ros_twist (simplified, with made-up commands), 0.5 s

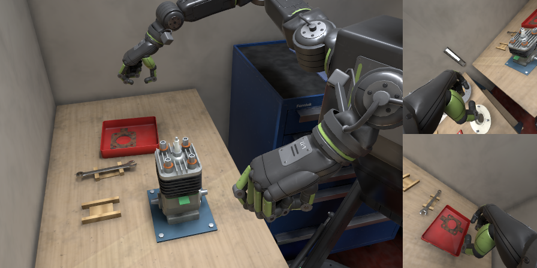R 305 -631 200, 0 0 -100, 89 -46 0, 18, tips 17 24 106, 17 70 108, 6 43 74, -10 40 66, -21 39 59. L 445 35 310, 0 1 -100, -79 61 0, 18, tips 17 -23 106, 17 -70 108, 6 -44 74, -10 -40 66, -21 -39 60. Base. Camera 748 266 706, -49 -65 -57, -80 60 0

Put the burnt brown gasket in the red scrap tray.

finished: true
